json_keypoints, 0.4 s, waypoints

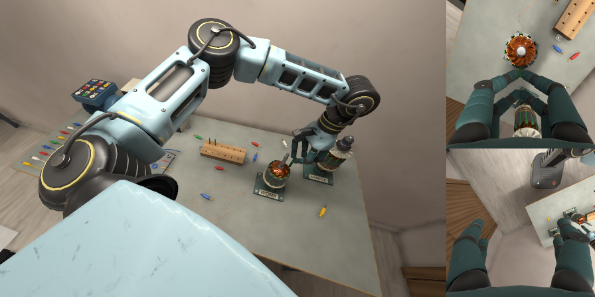R 273 -389 589, 0 0 -100, 0 100 0, 112, tips 19 -66 131, 19 66 131, -19 66 131, -19 -66 131. L 480 57 211, -12 8 -99, 58 82 0, 2, tips 18 9 131, 19 -10 131, -19 -6 130, -19 6 130. Base. Head 42 54. Camera 108 48 645, 43 39 -81, 67 -74 0
{"right": {"points": [273.2, -389.0, 709.1, 273.1, -454.6, 588.9, 272.9, -322.9, 589.2], "thumb": [18.6, -65.8, 131.2], "index": [18.6, 65.7, 131.2], "middle": [-18.6, 65.7, 131.2], "ring": [-18.6, -65.7, 131.2]}, "left": {"points": [494.3, 46.6, 329.7, 486.1, 65.5, 211.0, 473.5, 47.7, 211.1], "thumb": [18.5, 8.5, 130.7], "index": [18.6, -9.6, 131.1], "middle": [-18.6, -6.0, 129.9], "ring": [-18.6, 5.6, 130.0]}, "base": [0.0, 0.0, 0.000], "head": [0.735, 0.943]}

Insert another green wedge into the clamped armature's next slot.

{"right": {"points": [272.9, -389.2, 709.1, 272.9, -454.8, 588.9, 272.7, -323.1, 589.3]}, "left": {"points": [493.8, 47.1, 325.3, 485.2, 65.2, 206.5, 473.6, 48.8, 206.6], "thumb": [18.5, 1.0, 127.4], "index": [18.6, 2.6, 125.4], "middle": [-18.6, 2.9, 125.5], "ring": [-18.6, -3.3, 125.5]}, "base": [0.0, -0.1, 0.000], "head": [0.733, 0.942]}
